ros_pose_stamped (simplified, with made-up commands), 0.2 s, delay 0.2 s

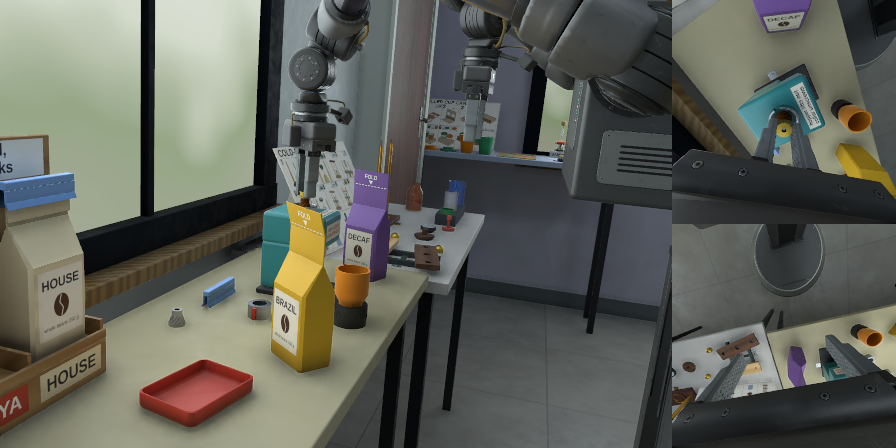R 300 -104 306, 0 0 -100, 0 100 0, 110. L 566 56 191, 0 0 -100, -76 66 0, 20. Base. Camera 190 1073 364, 29 -93 -21, -95 -31 7
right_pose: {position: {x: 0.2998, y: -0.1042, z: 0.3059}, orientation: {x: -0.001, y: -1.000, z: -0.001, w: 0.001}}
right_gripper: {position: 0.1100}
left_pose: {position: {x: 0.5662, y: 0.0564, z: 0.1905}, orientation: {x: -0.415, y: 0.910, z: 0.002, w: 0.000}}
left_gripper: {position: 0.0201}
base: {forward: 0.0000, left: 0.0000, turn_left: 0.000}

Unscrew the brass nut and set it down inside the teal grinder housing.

right_pose: {position: {x: 0.2994, y: -0.1041, z: 0.3061}, orientation: {x: -0.001, y: -1.000, z: -0.001, w: 0.000}}
left_pose: {position: {x: 0.5656, y: 0.0565, z: 0.1924}, orientation: {x: -0.787, y: 0.617, z: 0.002, w: -0.001}}
left_gripper: {position: 0.0003}
